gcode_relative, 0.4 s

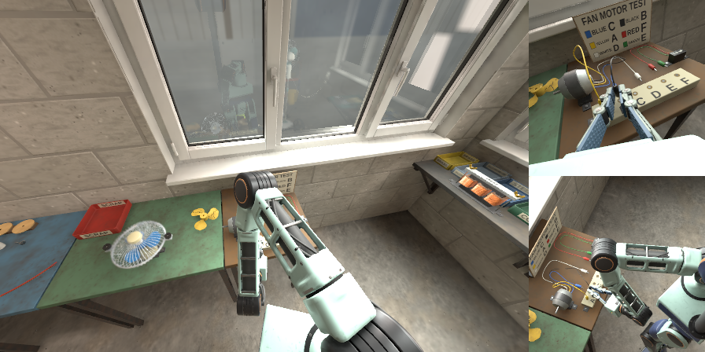R 369 256 826, 90 13 -42, 16 -99 3, 12. Base. Camera 1 151 1581, 72 14 -68, 19 -98 0

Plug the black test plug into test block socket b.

G91 G1 X-0.2 Y0.1 Z-7.7 A-0.1 B0.4 C0.0 S0.0
